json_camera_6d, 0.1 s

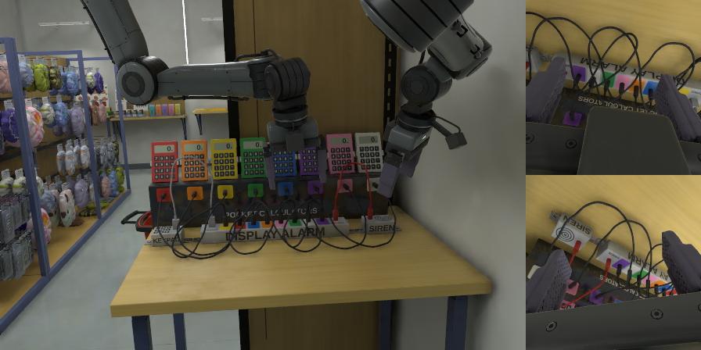R 273 9 892, -9 83 54, -63 37 -68, 94. L 71 7 903, 12 90 42, -99 14 0, 94. Base. Camera 1185, -4 -98 -22
{"right": {"position": [0.273, 0.009, 0.892], "rotation": [0.769, 0.404, -0.495, -0.633, 0.375, -0.678], "gripper": 0.094}, "left": {"position": [0.071, 0.007, 0.903], "rotation": [0.053, 0.413, -0.909, -0.991, 0.135, 0.004], "gripper": 0.094}, "base": [0.000, 0.000, 0.000]}

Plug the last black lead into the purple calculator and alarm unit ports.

{"done": true}
